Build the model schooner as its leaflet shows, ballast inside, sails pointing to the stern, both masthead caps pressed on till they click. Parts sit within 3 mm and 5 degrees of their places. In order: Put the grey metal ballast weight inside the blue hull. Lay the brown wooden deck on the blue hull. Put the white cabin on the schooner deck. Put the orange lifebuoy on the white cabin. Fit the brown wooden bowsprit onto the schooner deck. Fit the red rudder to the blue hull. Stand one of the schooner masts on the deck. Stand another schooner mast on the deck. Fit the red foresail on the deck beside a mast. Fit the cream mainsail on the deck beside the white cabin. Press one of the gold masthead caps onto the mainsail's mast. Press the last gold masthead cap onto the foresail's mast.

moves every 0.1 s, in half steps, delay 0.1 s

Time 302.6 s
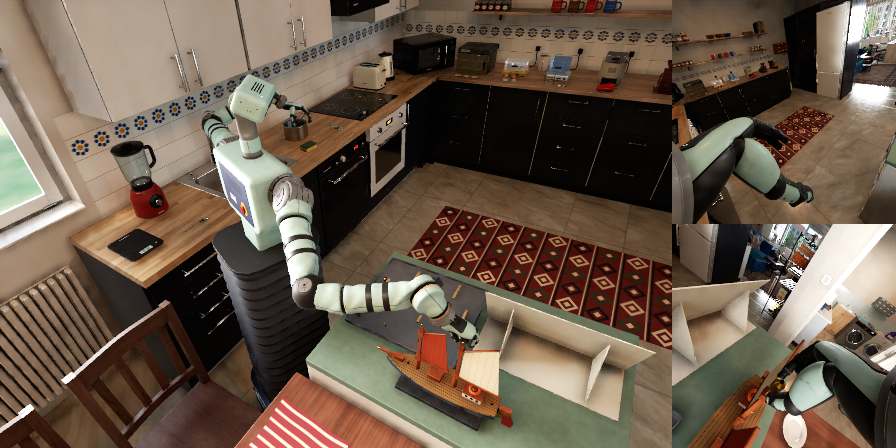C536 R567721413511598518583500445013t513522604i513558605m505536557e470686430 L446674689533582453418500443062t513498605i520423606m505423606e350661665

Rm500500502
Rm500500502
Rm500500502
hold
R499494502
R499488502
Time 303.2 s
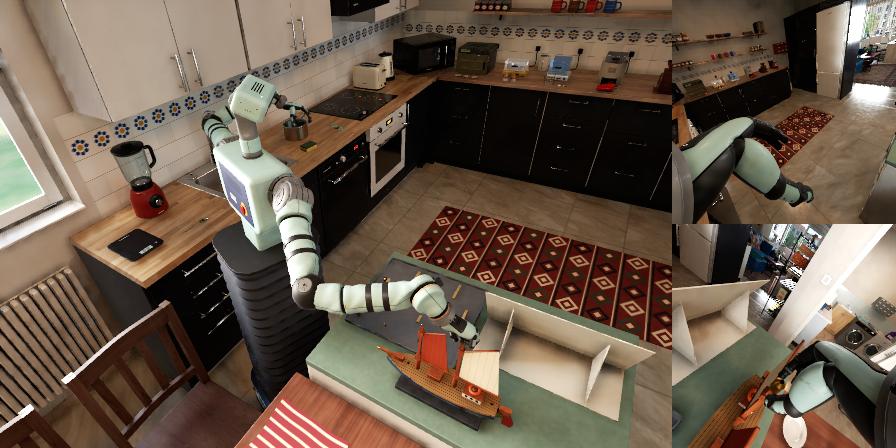C536 R567721413511598518583500445014t513521604i513558605m505536562e470686430 L446674689533582453418500443062t513498605i520423606m505423606e350661665

R499478502
R499470504
R495474520499494502500
R490490543499484502500
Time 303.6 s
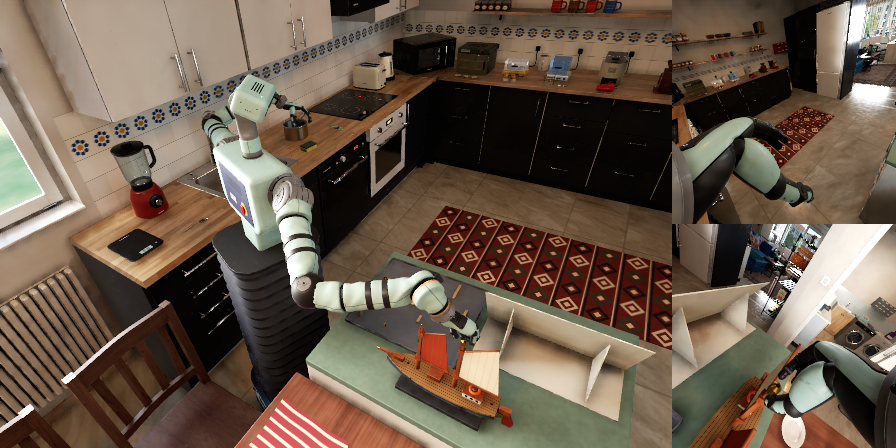C536 R567716414511598518584500445014t513521604i513558605m505536562e470684429 L446674689533582453418500443062t513498605i520423606m505423606e350661665

R483508562500478500500
R479520573500476500500
R479528581502472501500
R478534590502468501500
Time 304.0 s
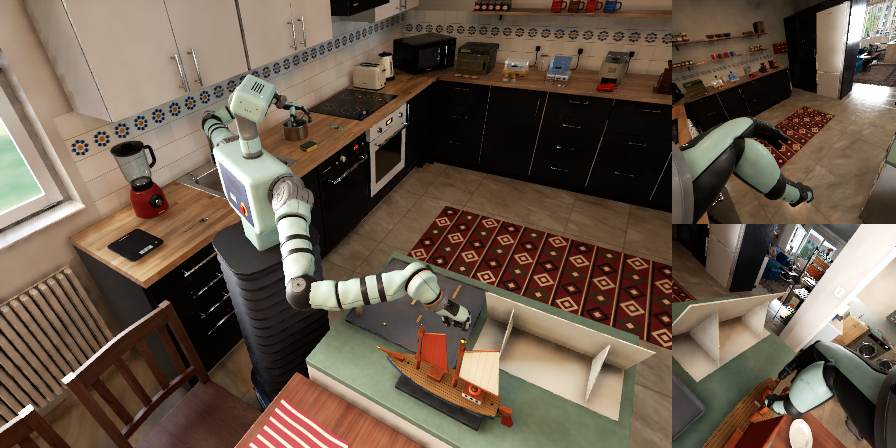C536 R563719428508598519592500460014t513521604i513558605m505536562e465687429 L446674689533582453418500443062t513498605i520423606m505423606e350661665

R477538593502468501500
R475540593502468501500e483534511
R477540593502466501500e485536514
R477540593502466501500
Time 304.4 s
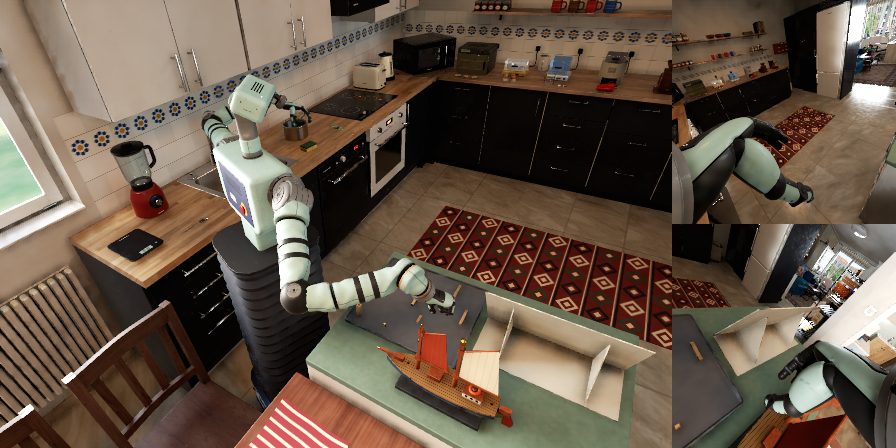C536 R558728448503598520599500483014t513521604i513558605m505536562e461694432 L446674689533582453418500443062t513498605i520423606m505423606e350661665

R477540593502468501500
R477540593502468501500
R475540593502466501500
R477540593502466501500
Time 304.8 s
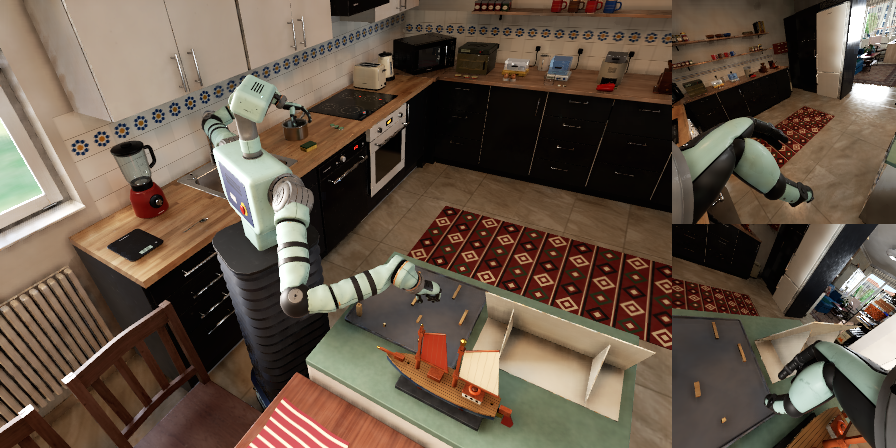C536 R552737468498598520600501507014t513521604i513558605m505536562e461699435 L446674689533582453418500443062t513498605i520423606m505423606e350661665

R477540592502468501500e509534522
R477540593502468501500
R477540593500468500500
R477540592500468500500
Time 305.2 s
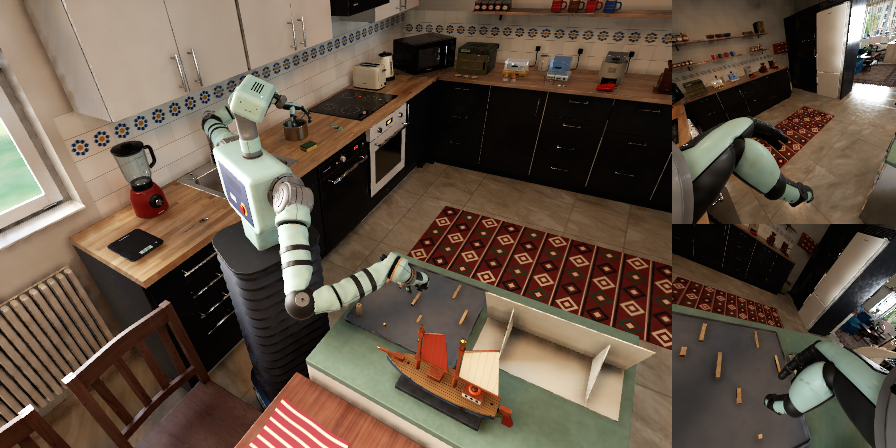C536 R548745486493598520596501529014t513521604i513558605m505536562e463705438 L446674689533582453418500443062t513498605i520423606m505423606e350661665

R475540591502468501500
R475540591502468501500e523536533
R475538591502468501500e525538538
R475538591500468500500e529534539
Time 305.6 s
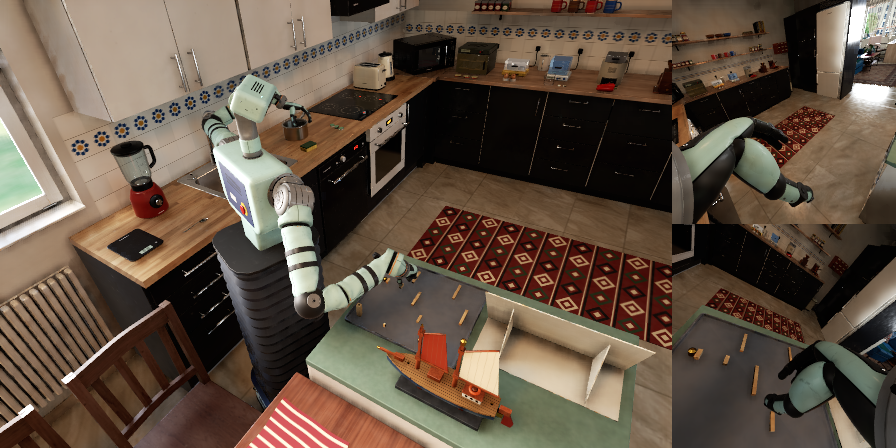C536 R541756509488598517584501554014t513521604i513558605m505536562e469714447 L446674689533582453418500443062t513498605i520423606m505423606e350661665

R477540592500468500500e530532542
R478540590502468501500e531532546
R477538585502470501500
R477538579500474500500
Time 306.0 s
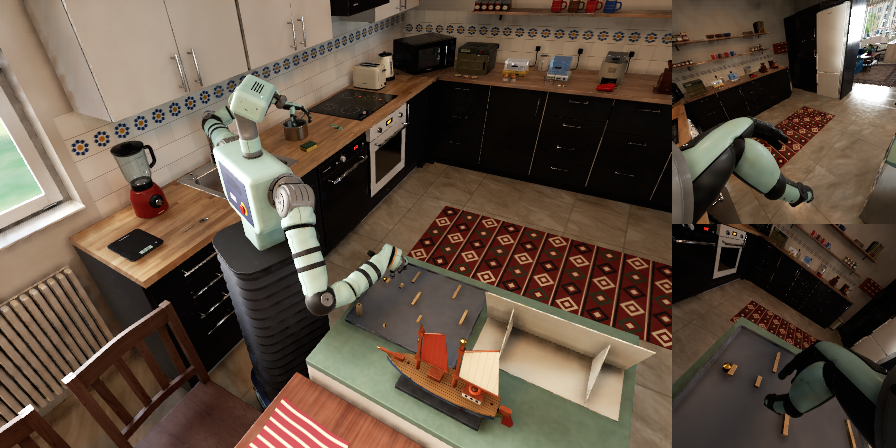C536 R536765530484598514569501572014t513521604i513558605m505536562e476721457 L446674689533582453418500443062t513498605i520423606m505423606e350661665

R479536567500476500500
R483534556502480501500
R487532538502488501500
R489530520500494500500
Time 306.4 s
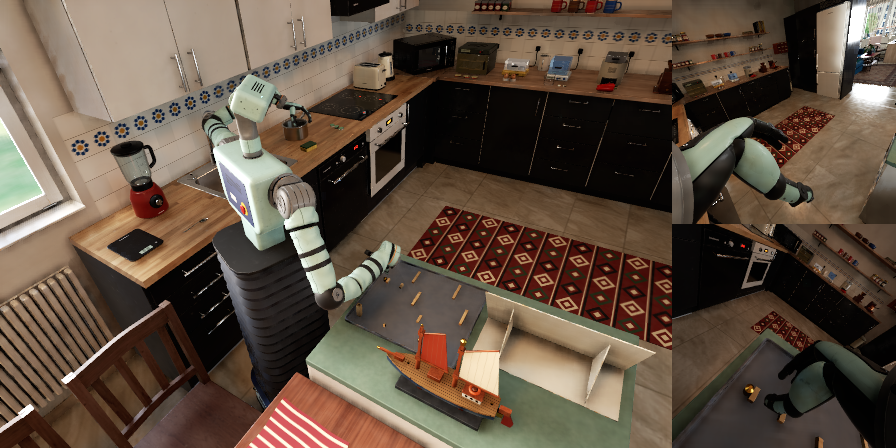C536 R532774544482598511556501583014t513521604i513558605m505536562e480725465 L446674690533582453418500443062t513498605i520423606m505423606e350661665

R494524506
R496516501
R498508499
hold
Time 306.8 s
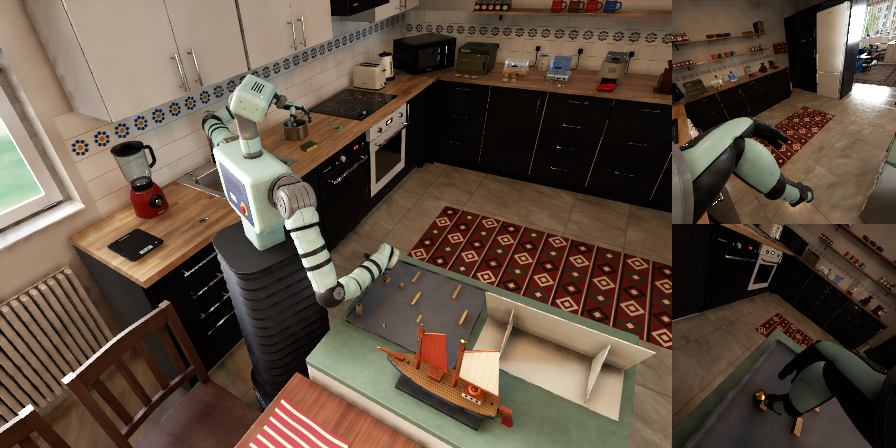C536 R531779546482598511555501584014t513521604i513558605m505536562e479727467 L446674689533582453418500443062t513498605i520423606m505423606e350661665

hold
hold
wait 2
R499498496
hold
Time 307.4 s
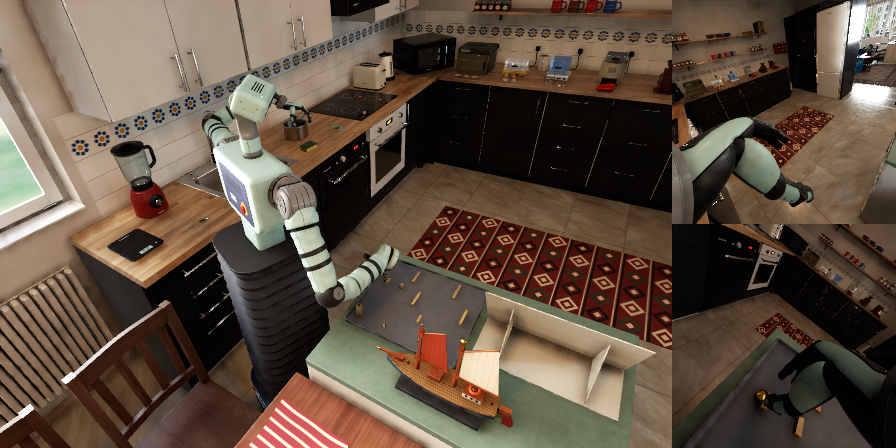C536 R531779546482598511555501584014t513521604i513558605m505536562e479727467 L446674689533582453418500443062t513498605i520423606m505423606e350661665

hold
hold
R499502497
R497510497
R496522499e489510509
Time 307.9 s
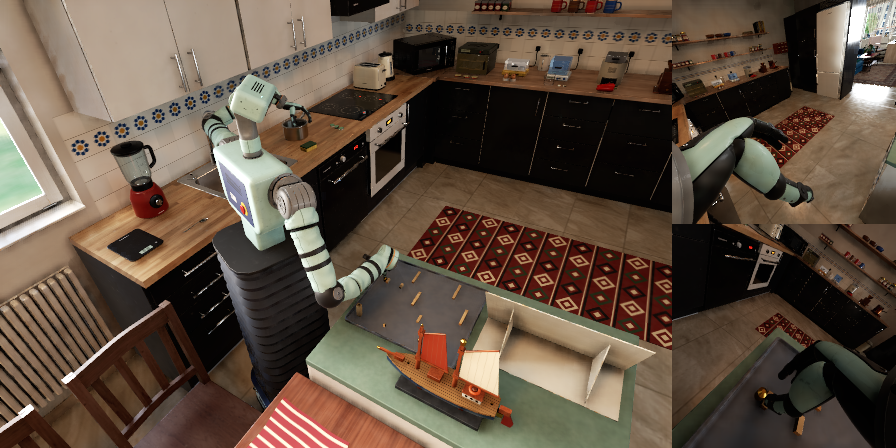C536 R530780545482598511555501584014t513521604i513558605m505536562e479727467 L446674689533582453418500443062t513498605i520423606m505423606e350661665

R494532500e485512512
R494530500501500498500e490508511
R496524501e493506508
R496516501e496504507
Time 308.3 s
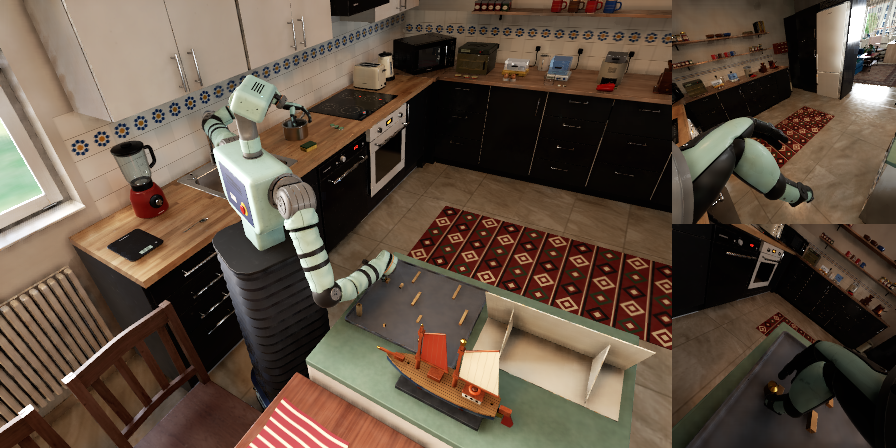C536 R529787546483598511555500584014t513521604i513558605m505536562e476729469 L446674689533582453418500443062t513498605i520423606m505423606e350661665

R498508499e499504504
Re499500502
R500500500
hold
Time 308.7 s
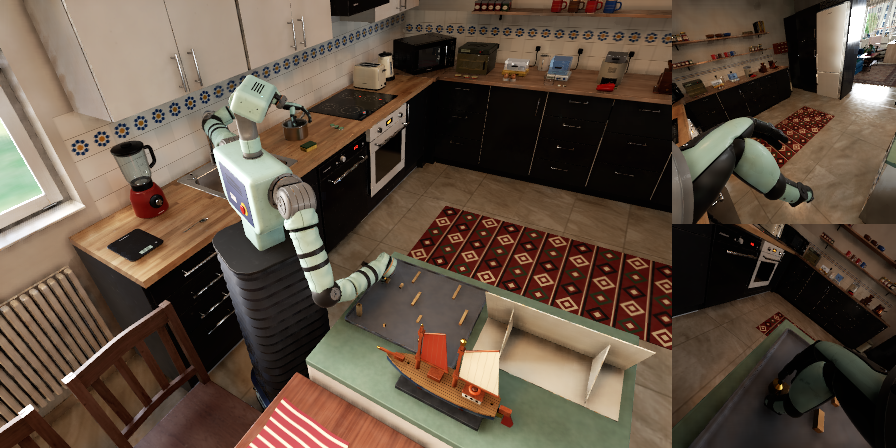C536 R529789546483598511555500584014t513521604i513558605m505536562e476729470 L446674689533582453418500443062t513498605i520423606m505423606e350661665

hold
Rt500502500i500497500
Rt500505500i500495500
Ri500495500
Rt500504500i500495500
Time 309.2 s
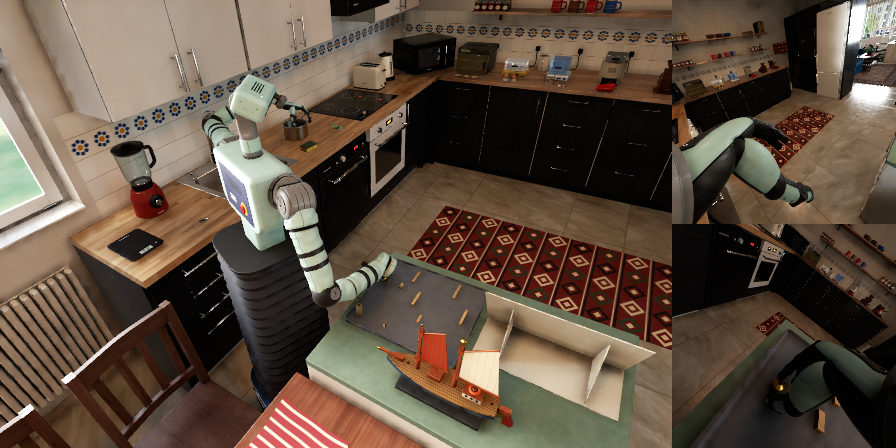C536 R529789546483598511555500584009t513523604i513555605m505536562e476729470 L446674689533582453418500443062t513498605i520423606m505423606e350661665

Rt500504500i501495500
Rt500504500i501495500
Rt499500500i500499500
Rt500504499i500495498m500500499
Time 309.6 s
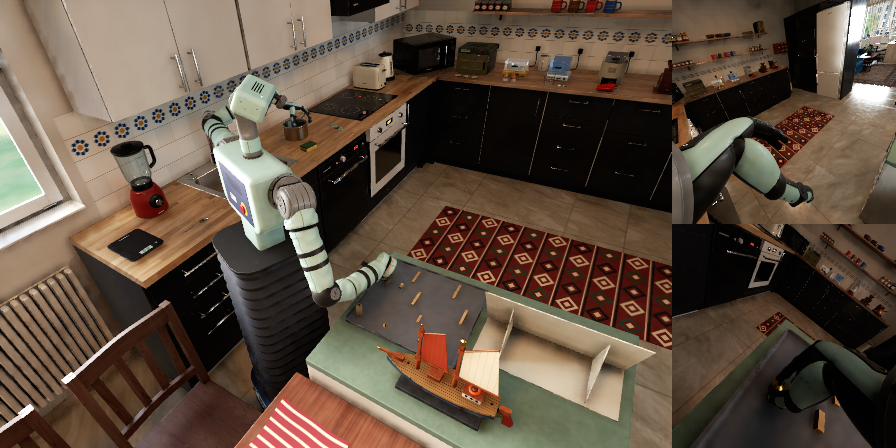C536 R529789546483598511555500584004t513526605i513551606m505536562e476729470 L446674689533582453418500443062t513498605i520423606m505423606e350661665

Rt501509497i501490496m500500498
Rt501512496i502488496m500500497
Rm500500497
Rm500500497
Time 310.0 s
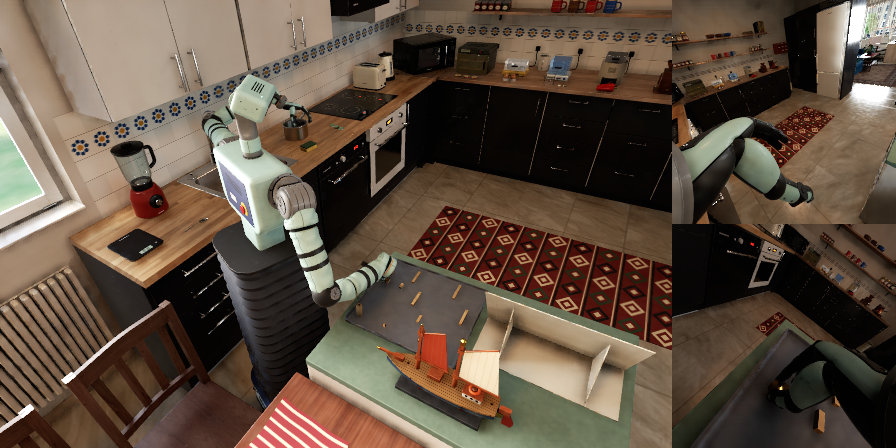C536 R529789546483598511555500584003t513527604i513550605m505536560e476729470 L446674689533582453418500443062t513498605i520423606m505423606e350661665

Rm500500497
Rt502511497
Rm500500497
R499496497
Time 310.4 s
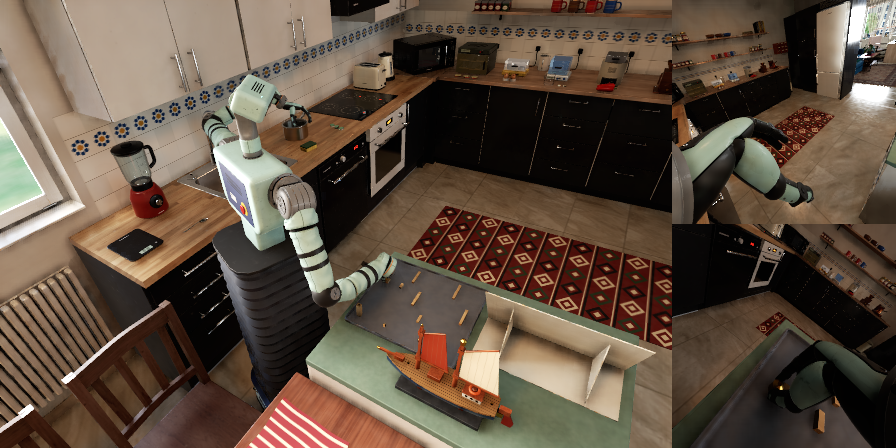C536 R529789546483598511555500584003t513528604i513550605m506537557e476729470 L446674689533582453418500443062t513498605i520423606m505423606e350661665

R499492497
R501486498m500500498
R501474498
R500464494
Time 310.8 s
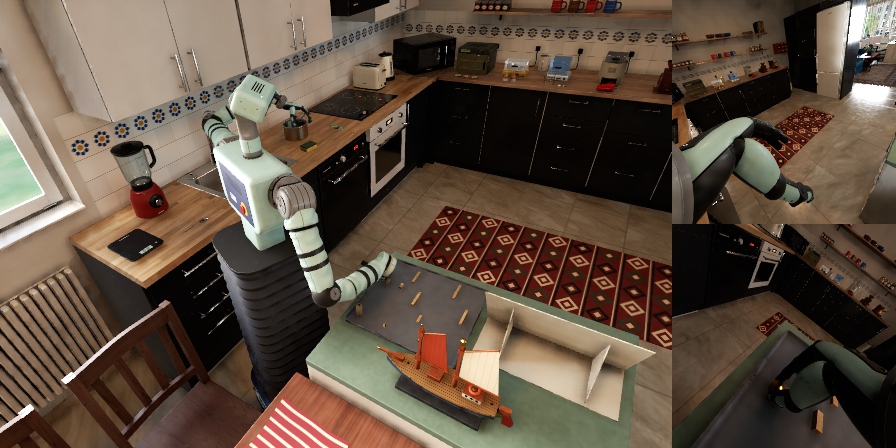C536 R529787546483598511555500584003t513528604i513550605m506537554e476729469 L446674689533582453418500443062t513498605i520423606m505423606e350661665

R503456480502506501500m500501499
R504452463502512501500
R506448445500516500500
R509444431500522500500e474478453
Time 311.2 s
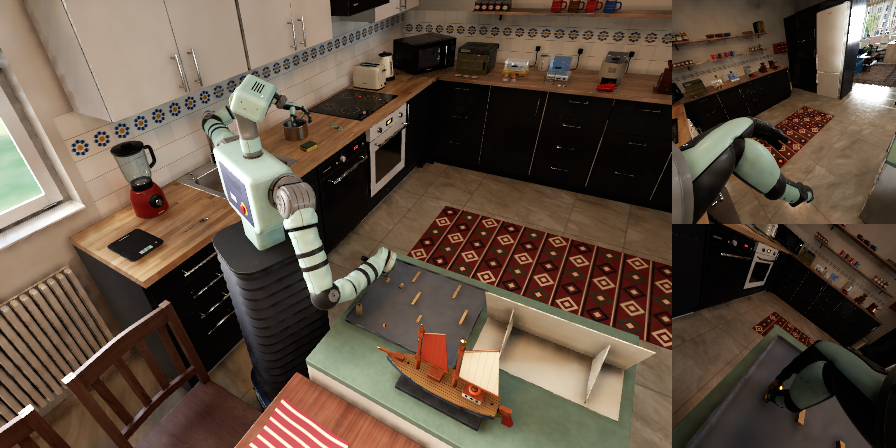C536 R530777540484598513560500580003t513528604i513550605m506538553e474725461 L446674690533582453418500443062t513498605i520423606m505423606e350661665

R510444421499526502500e466474450
R511444413500528500500
R511444411500530500500
R512444409500530500500
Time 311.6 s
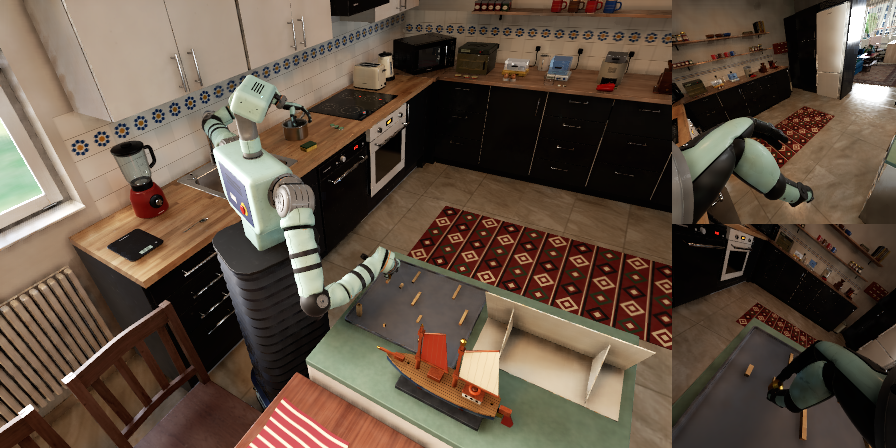C536 R532765523487598516575500567003t513528604i513550605m506538553e466718450 L446674689533582453418500443062t513498605i520423606m505423606e350661665

R513444407500530500500
R512444409500530500500e463460460
R512446409499530502500e463462466
R512446409497530501500
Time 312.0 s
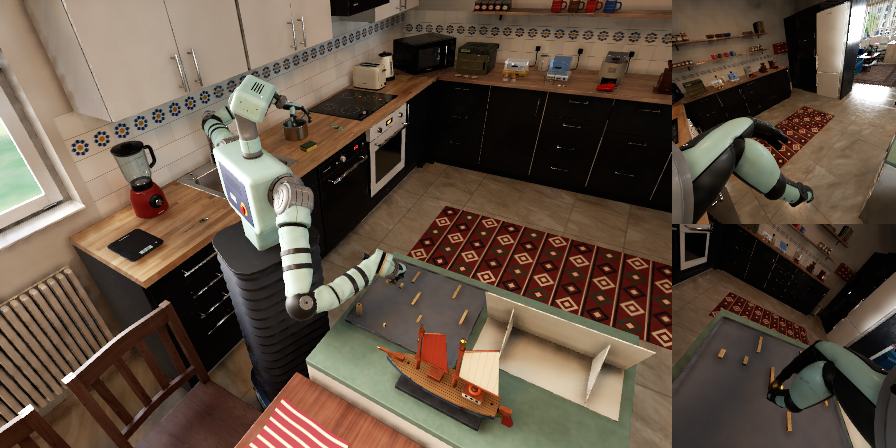C536 R534753503490598519588500548003t513528604i513550605m506538553e458709441 L446674689533582453418500443062t513498605i520423606m505423606e350661665

R512444409498530499500
R513446407500530500500
R512446409500530500500
R512446409498530499500e472464482
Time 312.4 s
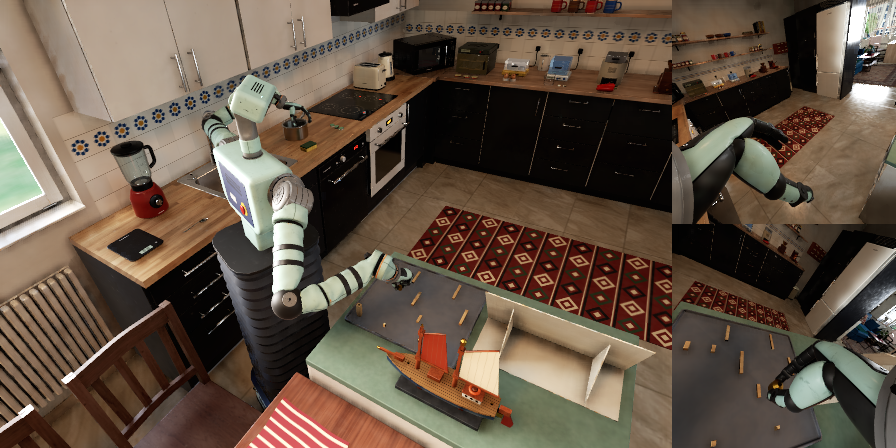C536 R537741483494598520596500527003t513528604i513550605m506538553e451698434 L446674689533582453418500443062t513498605i520423606m505423606e350661665

R512446409498530499500
R512446409500530500500
R514444410500530500500e484466486
R513444412498530499500e488492498
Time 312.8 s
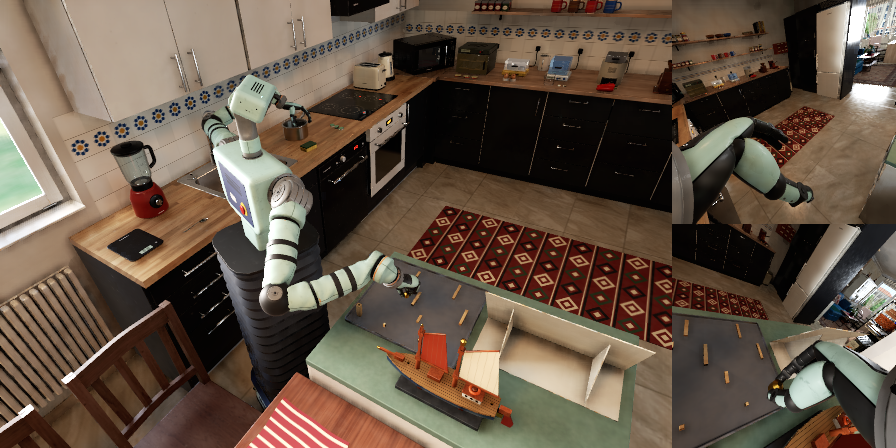C536 R539729463499598521600500505003t513528604i513550605m506538553e446690431 L446674689533582453418500443062t513498605i520423606m505423606e350661665

R511446411498530499500e494510504 L502498501
R511448411498532499500e501508503
R512452415498530499500e510494497
R512456422497526501500e515502499
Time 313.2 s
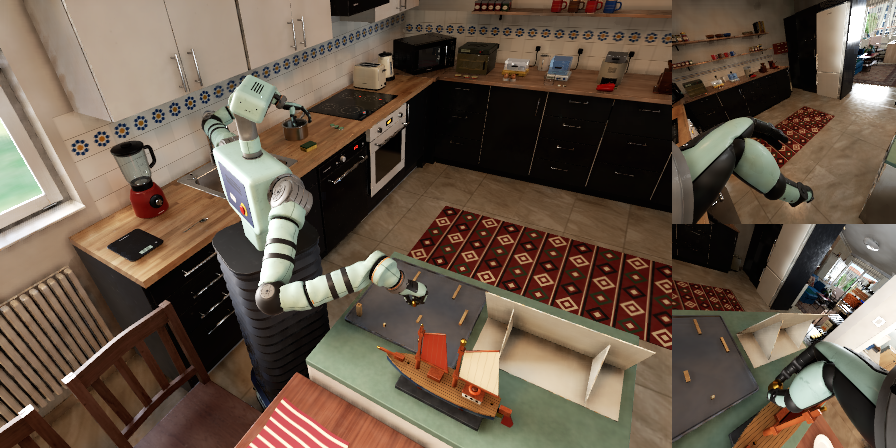C536 R542717444504598520598500482003t513528604i513550605m506538553e446690431 L446674689533582453418500443062t513498605i520423606m505423606e350661665

R511466430497524501500e515504501
R509480442498520499500e510494497
R507500462498514499500e504502501
R502518482500508500500
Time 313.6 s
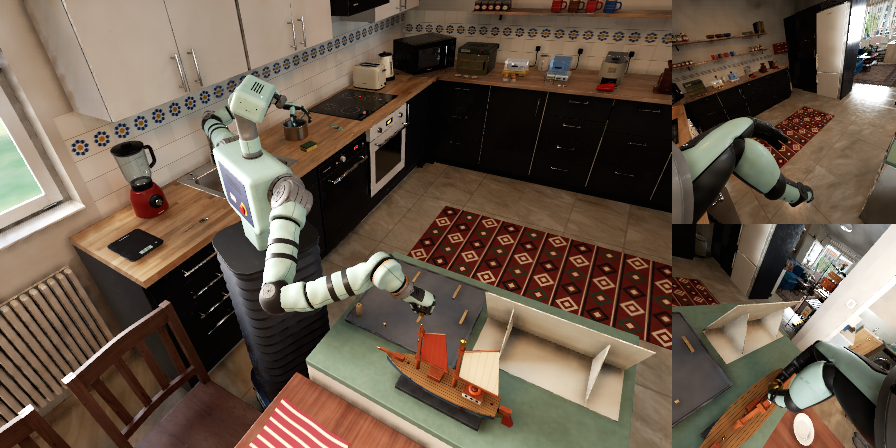C536 R544711429507598519594500466003t513528604i513550605m506538553e449691431 L446674689533582453418500443062t513498605i520423606m505423606e350661665

R500520494
R500514500
R501506503
R502500501498500499500
